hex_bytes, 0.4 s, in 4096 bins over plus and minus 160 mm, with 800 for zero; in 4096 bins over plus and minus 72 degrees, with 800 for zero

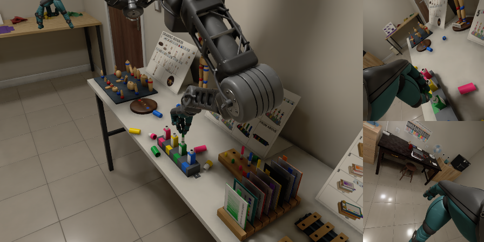R -484 283 1112, 0 100 0, -100 0 -2, 96, tips 15 -12 123, 23 106 124, 6 106 125, -10 40 66. L 12 625 899, 0 100 0, 55 0 -83, 1, tips 15 -36 124, 24 -53 126, 6 -50 125, -10 -43 56. Base. Camera 1585, 1 54 84, 100 -1 0

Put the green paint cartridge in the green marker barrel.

800800800800800800000800800800800800800800800800800800800803802993800800800FFF800800800800800800800800800800800800800800800
